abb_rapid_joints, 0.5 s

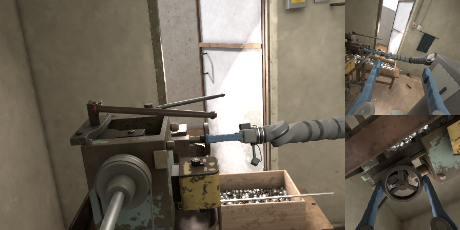R joints 25 49 -31 100 -13 -23 97, 723 -342 1020, 99 14 1, -14 93 33, 117. L joints 40 26 13 135 -101 110 -28, 334 119 1271, 4 -98 -18, -98 -7 18, 124. Camera 616 769 1450, 19 -94 -28, -98 -17 -9
T_ROB_R: MoveAbsJ [24.8,49.3,-30.6,99.9,-12.9,-23.2,97.3], vmax, fine, tool0;
T_ROB_R: g_MoveTo 116.8;
T_ROB_L: MoveAbsJ [40.5,25.9,12.6,135.3,-101.3,109.5,-28.2], vmax, fine, tool0;
T_ROB_L: g_MoveTo 124.0;

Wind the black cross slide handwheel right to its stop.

T_ROB_R: MoveAbsJ [30.4,53.9,-40.4,99.9,-21.1,-26.8,84.0], vmax, fine, tool0;
T_ROB_R: g_MoveTo 107.3;
T_ROB_L: MoveAbsJ [40.4,25.9,12.6,135.3,-101.3,109.5,-28.2], vmax, fine, tool0;
